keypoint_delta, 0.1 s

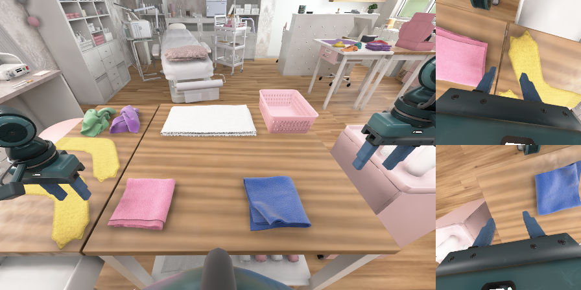R 359 289 277, 0 100 0, -100 0 1, 60. L -366 379 255, 1 100 0, -100 1 -1, 52. Base. Head 0 40. Camera 1279, 0 64 77, 100 0 0

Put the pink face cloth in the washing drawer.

R500500500 L539508516501499500501499500 B500500500
